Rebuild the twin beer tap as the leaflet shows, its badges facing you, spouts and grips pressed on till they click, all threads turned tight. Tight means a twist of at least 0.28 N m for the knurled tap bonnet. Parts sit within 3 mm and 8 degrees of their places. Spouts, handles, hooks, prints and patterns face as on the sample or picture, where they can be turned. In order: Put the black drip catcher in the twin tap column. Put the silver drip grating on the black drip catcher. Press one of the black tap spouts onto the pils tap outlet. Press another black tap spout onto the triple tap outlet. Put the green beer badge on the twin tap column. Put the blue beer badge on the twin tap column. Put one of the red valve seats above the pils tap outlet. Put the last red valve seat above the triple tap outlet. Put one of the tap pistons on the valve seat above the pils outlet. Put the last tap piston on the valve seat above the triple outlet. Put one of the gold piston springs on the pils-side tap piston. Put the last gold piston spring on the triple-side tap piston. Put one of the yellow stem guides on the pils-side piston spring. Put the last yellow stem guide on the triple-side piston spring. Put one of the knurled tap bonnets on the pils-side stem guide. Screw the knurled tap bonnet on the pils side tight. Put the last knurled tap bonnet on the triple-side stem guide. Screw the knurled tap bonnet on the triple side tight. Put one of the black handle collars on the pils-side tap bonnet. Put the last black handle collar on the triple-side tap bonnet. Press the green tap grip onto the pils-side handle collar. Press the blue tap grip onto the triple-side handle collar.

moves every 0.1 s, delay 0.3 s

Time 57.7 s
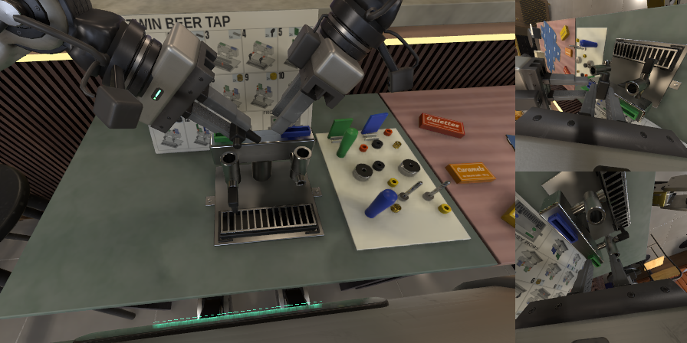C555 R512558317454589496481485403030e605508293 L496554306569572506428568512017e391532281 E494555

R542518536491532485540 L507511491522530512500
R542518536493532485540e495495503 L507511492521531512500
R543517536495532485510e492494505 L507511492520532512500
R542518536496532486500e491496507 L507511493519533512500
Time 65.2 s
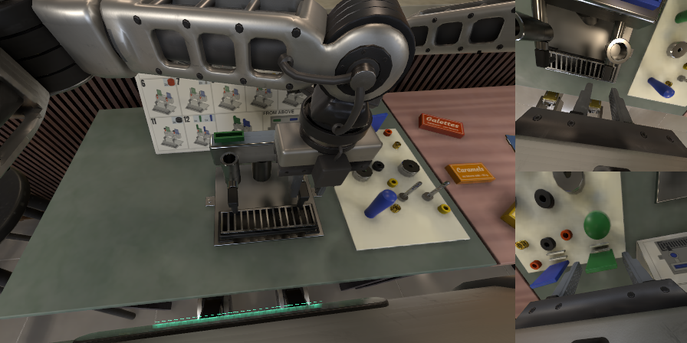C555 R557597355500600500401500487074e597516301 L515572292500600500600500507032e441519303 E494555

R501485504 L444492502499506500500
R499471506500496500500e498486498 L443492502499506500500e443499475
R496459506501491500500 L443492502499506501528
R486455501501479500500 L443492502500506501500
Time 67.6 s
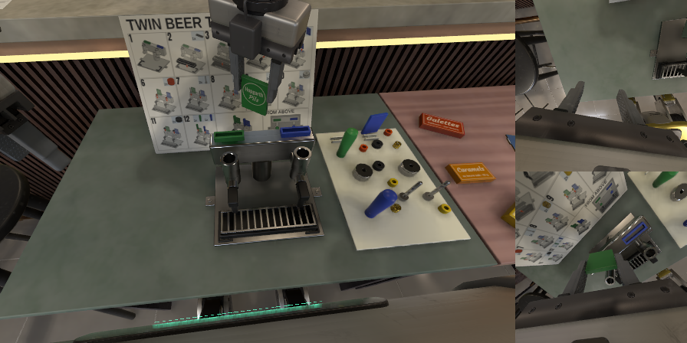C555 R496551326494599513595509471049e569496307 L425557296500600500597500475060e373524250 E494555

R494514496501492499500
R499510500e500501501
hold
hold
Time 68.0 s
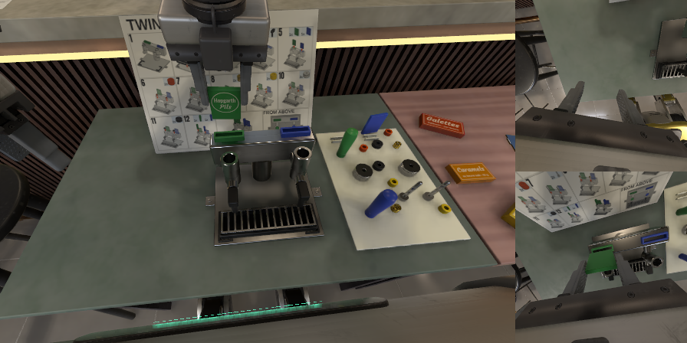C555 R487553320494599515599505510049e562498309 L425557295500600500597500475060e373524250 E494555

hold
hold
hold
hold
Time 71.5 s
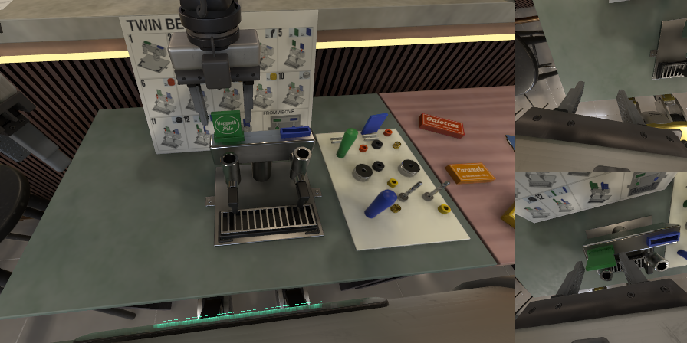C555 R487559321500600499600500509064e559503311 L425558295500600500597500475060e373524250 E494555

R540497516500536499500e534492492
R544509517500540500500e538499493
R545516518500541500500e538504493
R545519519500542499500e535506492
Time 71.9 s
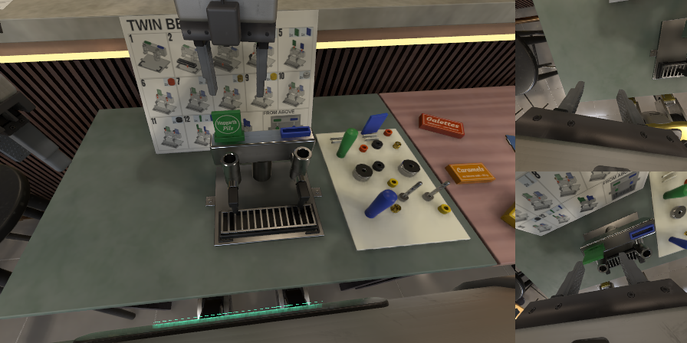C555 R497550326500600499598500478064e567497308 L425558295500600500597500475060e373524250 E494555

R545519518500542499500e532507491
R545518518501541499500e531507490
R545518518501541499510e530507489
R545518518500542500500e527508489
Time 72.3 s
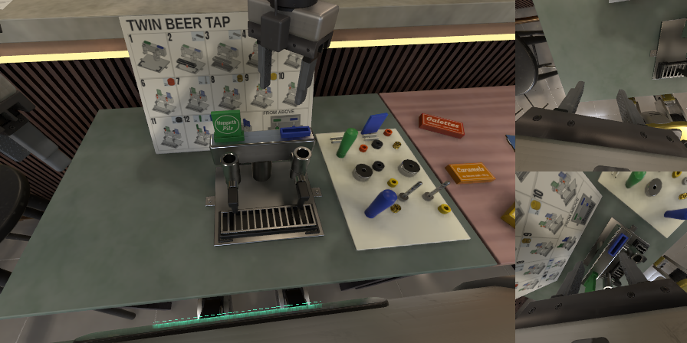C555 R516557333500600499567499426064e582499304 L425558295500600500597500475060e373524250 E494555

R545518519500542500500e525509488
R545518519500542499500e522509489
R545518518500541499500e520508489
R545518518500541500500
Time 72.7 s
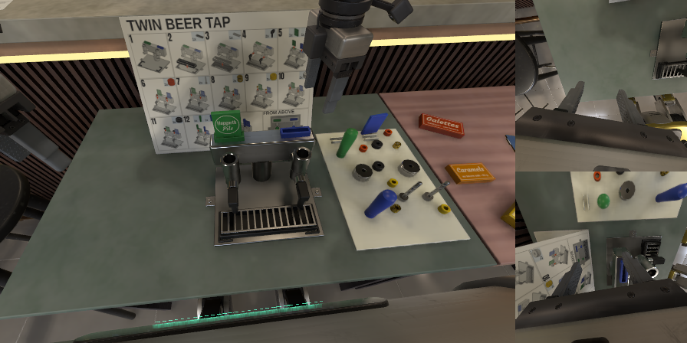C555 R536565341500600499512499401074e594503299 L425558295500600500597500475060e373524250 E494555

R545518518501541500500
R545518518501541499500
R545518518500542499500
R544518519500542500500
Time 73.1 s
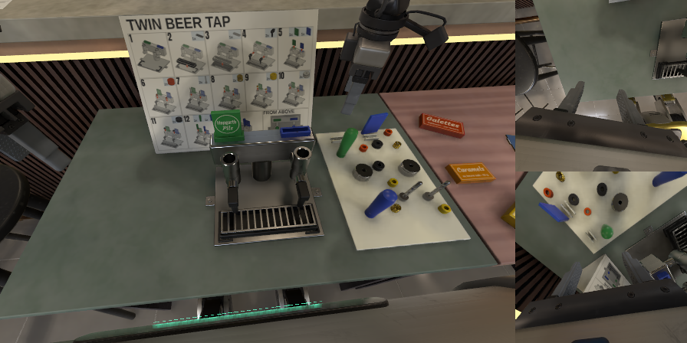C555 R555573349499600499452499412074e602507295 L425557295500600500597500475060e373524250 E494555

R543518518500540500500
R540517516501536499500e503506499
R529517512501527499500
R514515506500513500500
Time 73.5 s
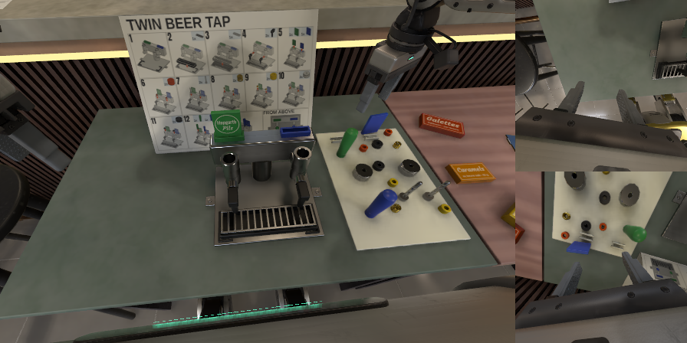C555 R574581356499600499410499455074e606512293 L425557295500600500597500475060e373524250 E494555

R504512501500503500500
R500506500
hold
R499500500500500500500
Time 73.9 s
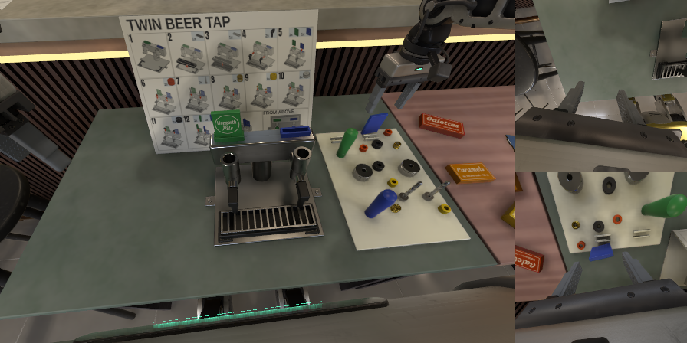C555 R582587359500600500402500479074e606514294 L425558295500600500597500475060e373524250 E494555

hold
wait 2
R500505500500498500500
R499510501500497500500
R499515501
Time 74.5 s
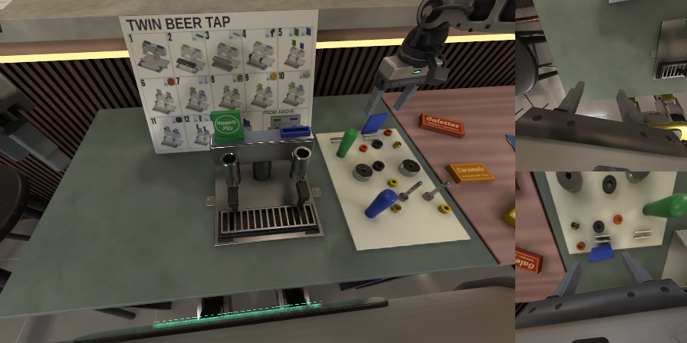C555 R582588359500600500402500479074e606514294 L425558295500600500597500475060e373524250 E494555

R500516500500499500500
R500516500
R500513500
R500507500
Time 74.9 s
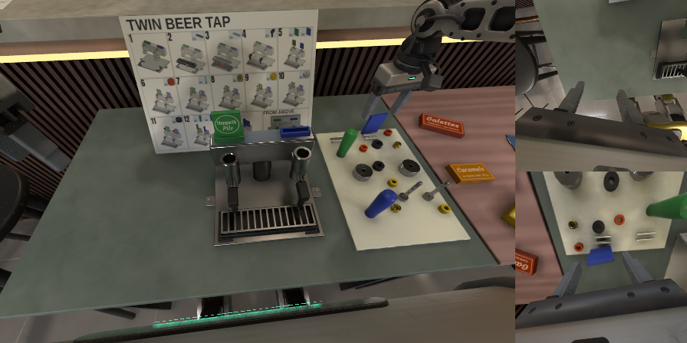C555 R581593359500600500403500476074e605517295 L425558295500600500597500475060e373524250 E494555

R500502500500500500472
hold
hold
hold
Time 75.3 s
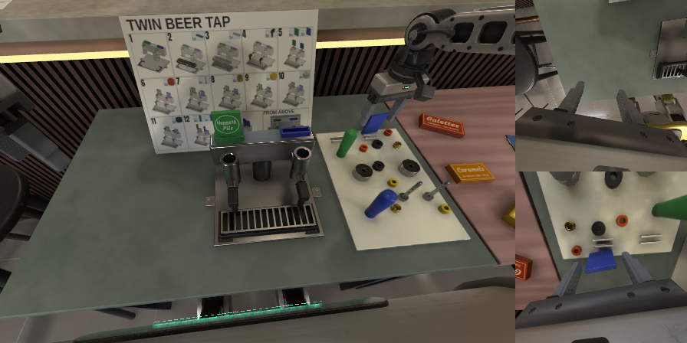C555 R581597360500600500403500476074e605518295 L425558295500600500597500475060e373524250 E494555

hold
hold
R500499500
R500494500
R500485500
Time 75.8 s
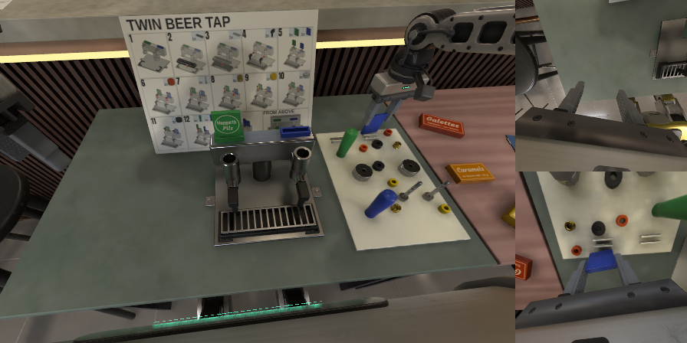C555 R581597360500600500403500476049e605518296 L425558295500600500597500475060e373524250 E494555

R498472499501498500500
R496460498501494500500
R490453494501486500500e503480492
R483453490501477500500e502480492
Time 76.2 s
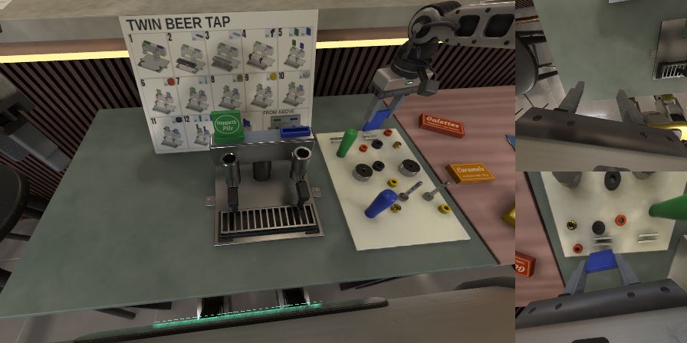C555 R581590359500600500403500475049e606516294 L425558295500600500597500475060e373524250 E494555

R477462486501468500500e502485493
R473474484501462500500e502490494
R471484483502459500500e502494496
R470490483502459500500e501495497
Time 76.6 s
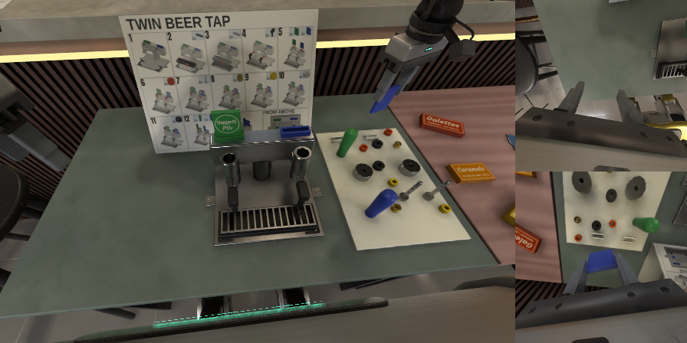C555 R575571356500600502416501446049e607508290 L425557295500600500597500475060e373524250 E494555

R471492483502460500500
R470493483503460499500
R470492483503459499500
R471492483503459498500
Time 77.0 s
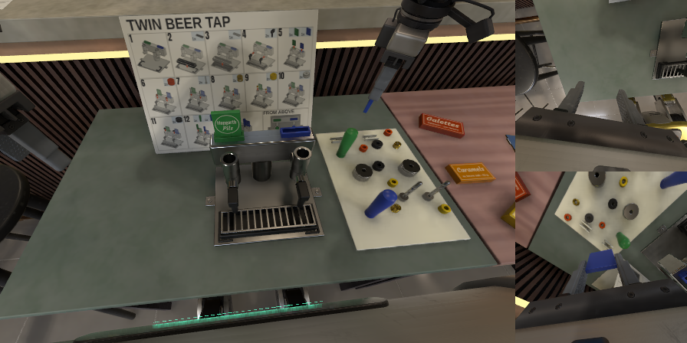C555 R562566348498600505462504408049e608506289 L425557296500600500597500475060e373524250 E494555

R471492483503459498500
R471492482503459498500e493494504
R470492482503460498500e491492505
R470492483503460497500e490492506
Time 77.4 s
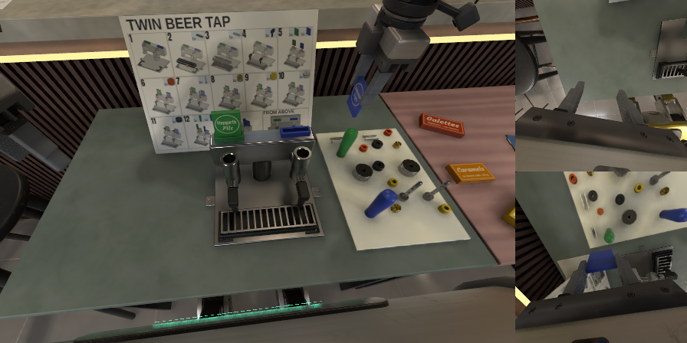C555 R549563341497600508521509403049e606505290 L425557295500600500597500475060e373524250 E494555

R471492484503460497500
R471492483504459497500
R471492483504459496500
R471492483504460496500
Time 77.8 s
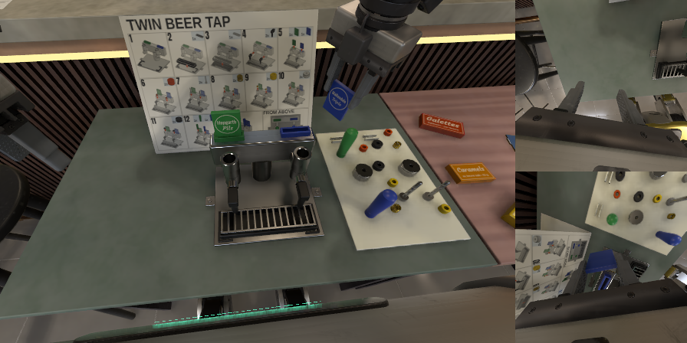C555 R537559334496599511573511432049e602502293 L425557295500600500597500475060e373524250 E494555

R473493484504463496500e485492508
R476494486504467496500e485491506
R482495490503476497500
R489497494501485499500
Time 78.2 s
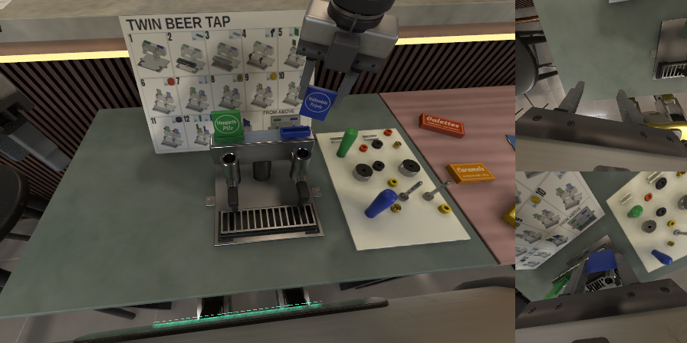C555 R525556327494599514598508485049e596500296 L425558296500600500597500475060e373524250 E494555

R495498497500493500500
hold
hold
hold
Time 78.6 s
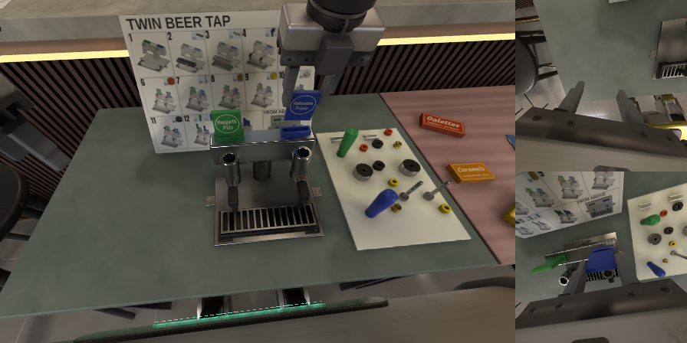C555 R519554323493599515599505510049e593498298 L425557295500600500597500475060e373524250 E494555

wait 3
R501504500500500500492
R501509500
R501511500499500499504
R501511500
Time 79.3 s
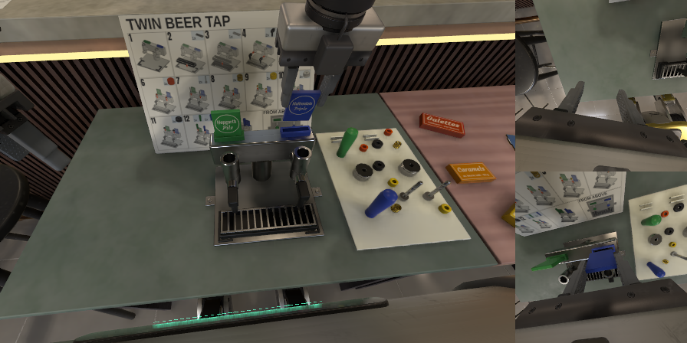C555 R519555323493599515599505510049e593498298 L425557295500600500597500475060e373524250 E494555

R501509500
R501506500
R501503500
R501501499
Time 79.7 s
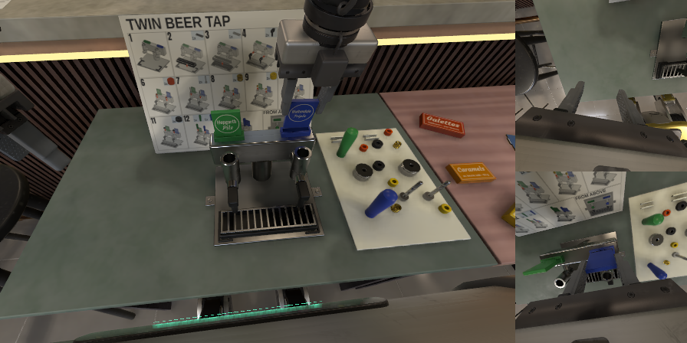C555 R520559323494599514599505510049e593500299 L425557295500600500597500475060e373524250 E494555

R502502498
R503502497
R502503498498500499500
R502503500496500498500
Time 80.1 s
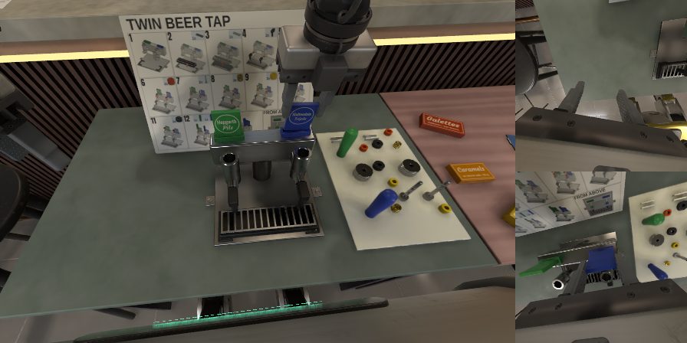C555 R520560323494599515599505510049e594500299 L425557296500600500597500475060e373524250 E494555

R501504501493500497500
R500504501492501496500
R500504502492501495500
R499504502492500496500
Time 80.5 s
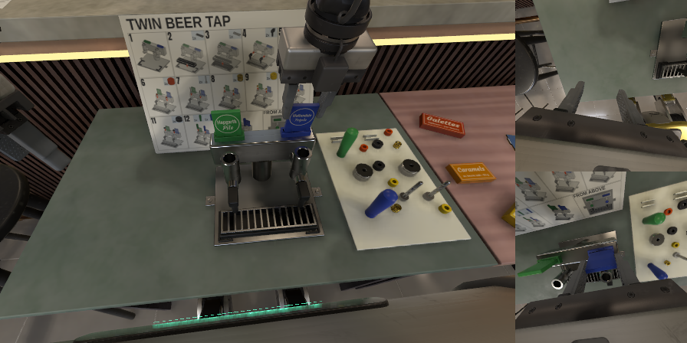C555 R520561324494599510599505511049e593501299 L425557295500600500597500475060e373524250 E494555

R500505502494500497500
R500505501497500498500
R500503501
hold
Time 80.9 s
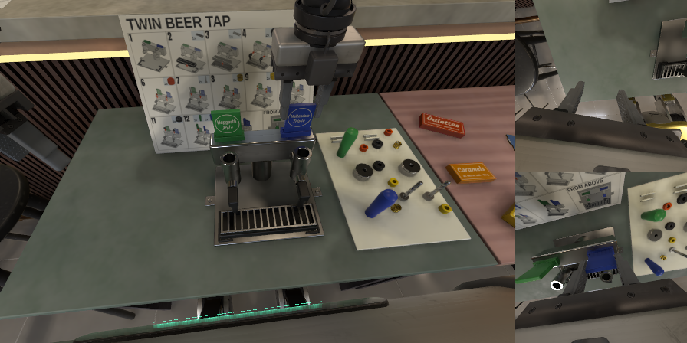C555 R519562324499600500600501510049e588502302 L425557295500600500597500475060e373524250 E494555

hold
R500501500500500500515
hold
hold
